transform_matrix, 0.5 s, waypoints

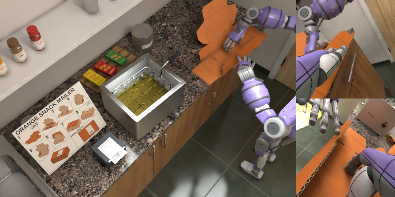R 506 -29 927, 2 1 -100, 9 100 1, 83, tips 15 -2 124, 21 95 125, 5 97 125, -13 96 121. L 346 113 930, 11 -20 -97, -46 86 -23, 30, tips 56 -104 74, 27 -143 96, 4 -153 102, -35 -140 100. Base. Camera 24 1225 2234, 38 -40 -83, -73 -68 -1
right matrix: -0.996 0.086 0.021 0.506 0.086 0.996 0.010 -0.029 -0.020 0.012 -1.000 0.927; gripper: 0.083; thumb: 0.015 -0.002 0.124; index: 0.021 0.095 0.125; middle: 0.005 0.097 0.125; ring: -0.013 0.096 0.121
left matrix: -0.882 -0.458 0.110 0.346 -0.471 0.859 -0.199 0.113 -0.003 -0.228 -0.974 0.930; gripper: 0.030; thumb: 0.056 -0.104 0.074; index: 0.027 -0.143 0.096; middle: 0.004 -0.153 0.102; ring: -0.035 -0.140 0.100
base: 0.000 0.000 0.000

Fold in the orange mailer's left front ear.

right matrix: -0.996 0.084 0.005 0.502 0.084 0.996 0.003 -0.032 -0.005 0.004 -1.000 0.913; gripper: 0.081; thumb: 0.017 0.000 0.125; middle: 0.004 0.096 0.126; ring: -0.013 0.095 0.121
left matrix: -0.841 -0.521 0.145 0.307 -0.541 0.809 -0.232 0.165 0.003 -0.274 -0.962 0.906; thumb: 0.056 -0.103 0.074; index: 0.027 -0.144 0.096; ring: -0.021 -0.144 0.098
